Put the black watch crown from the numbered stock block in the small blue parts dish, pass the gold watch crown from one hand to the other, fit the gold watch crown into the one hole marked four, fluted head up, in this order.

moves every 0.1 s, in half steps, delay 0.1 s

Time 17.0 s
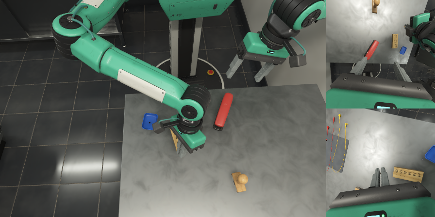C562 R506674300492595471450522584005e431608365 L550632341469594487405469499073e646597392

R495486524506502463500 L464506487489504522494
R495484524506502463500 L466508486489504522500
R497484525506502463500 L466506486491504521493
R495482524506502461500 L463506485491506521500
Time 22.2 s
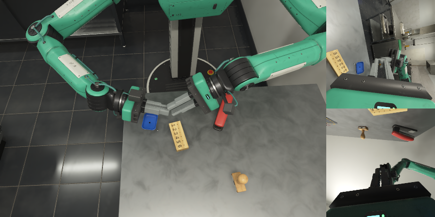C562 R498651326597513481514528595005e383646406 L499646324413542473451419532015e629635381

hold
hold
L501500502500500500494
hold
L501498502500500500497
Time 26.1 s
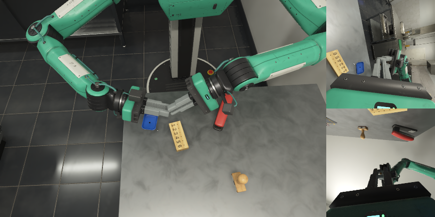C562 R498651326597513481514528595016e383646406 L499646323413542474451419532005e628635380

R494502502 L508494503
R486506502 L517488504
R471514499500500500507 L528484504
R455518497e490500517 L532486504500500496500
R443514489500500500524e489496515 L529498501499500487500
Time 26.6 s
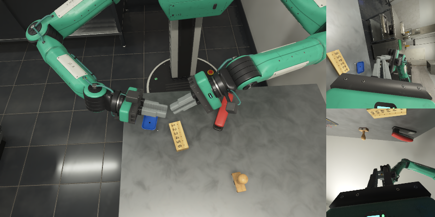C562 R493654325597513481514528595023e382646409 L503644324413542473451419532005e632633382

R437502478 L517516499499502477500e495466493
R446492475500500500516 L507532497500504468500
R463486478 L503536497500504463500
R482490488 L504538498500504463500
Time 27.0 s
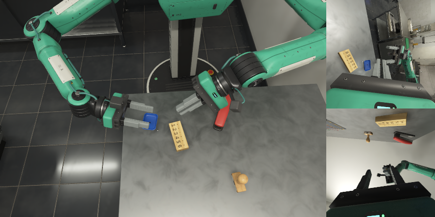C562 R481654321597513481515528595060e380645411 L505648323422557475438429533005e629626380

R494492496 L507538497499504461500
L506538498499504461500
L505538496499502461500
L505538496497502462500
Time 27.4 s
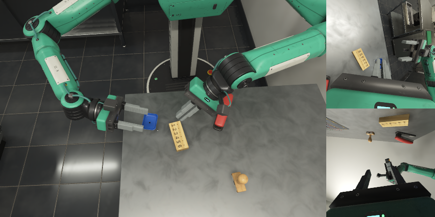C562 R480653319597513481515528595060e380645411 L506657322439576477422448535005e621618376

L506536498497504462500
L507536497499504461500
L507534497499504461500
R502498504 L507536497500504463500
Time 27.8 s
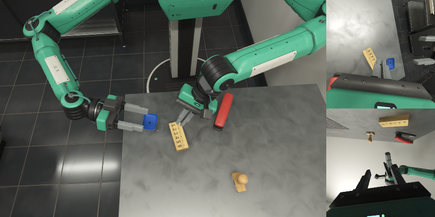C562 R480653319597513481515528595060e380645411 L507665320461589477412471537005e610612374

L507538497498502464500
L506540498498502468500
L504542500499502477500
L504546500498502486500
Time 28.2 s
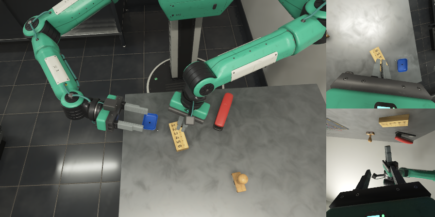C562 R479653320597513481515528595060e380645411 L508673319483596477408494539005e599610372

L504552500499500492500
L503548503
L502538504
L501522502
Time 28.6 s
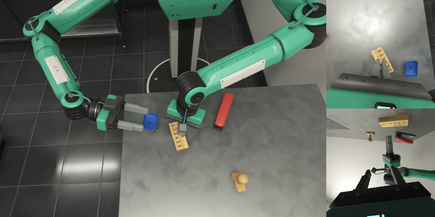C562 R480653320597513481515528595060e380645411 L508684319489597477408499540005e597615372

L501510502
hold
hold
L501508502
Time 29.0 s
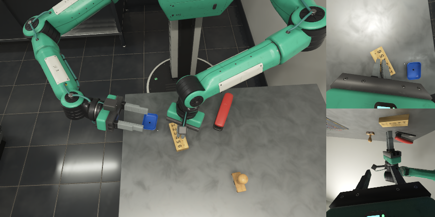C562 R480653320597513481515528595060e380645411 L508686319489597477408499540005e597616372

L501518502
L501522502
L500518500
L501514502
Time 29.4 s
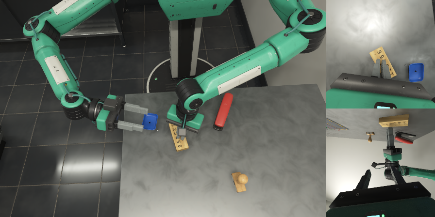C562 R480653320597513481515528595060e380645411 L508690319489597477408499540005e596618372

L502508504
L502502504
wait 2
L501500502
L501500502500502500511
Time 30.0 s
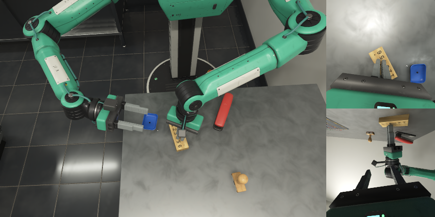C562 R480653320597513481515528595060e380645411 L508692319489597477408499540005e596619372

hold
L503500501500500500500
hold
L503498501
L503490501
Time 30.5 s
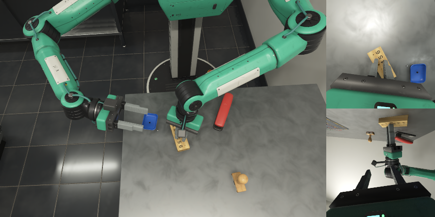C562 R480653320597513481515528595060e380645411 L508692319489597477408499540016e596619372

L502476504500500500506e496486500
L503460507e498472501
L505450513500500500526e505468502
L512434523e517464504
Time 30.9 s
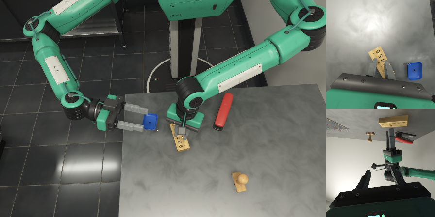C562 R480653320597513481515528595060e380645411 L508685320489597477408499540042e597614372

L516418533500500500521e526456506
L517418536
L514424533500500500506
L511446526
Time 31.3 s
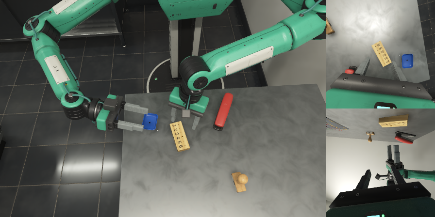C562 R480653320597513481515528595060e380645411 L511669326489597477408499540069e603604374

L507464517
L506482508
hold
hold
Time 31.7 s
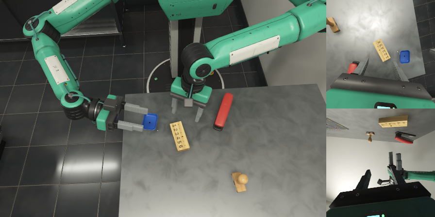C562 R480653320597513481515528595060e380645411 L512664328489597477408499540069e604601374

hold
hold
hold
hold
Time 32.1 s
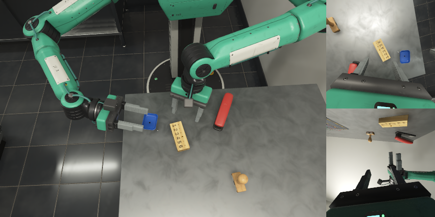C562 R480653320597513481515528595060e380645411 L512665328489597477408499540069e604602374

hold
hold
hold
hold
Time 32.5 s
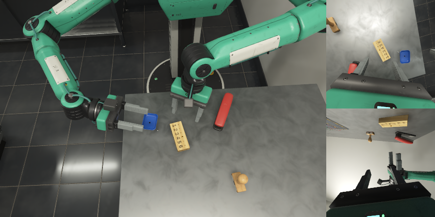C562 R480653320597513481515528595060e380645411 L512665328489597477408499540069e604602374

done
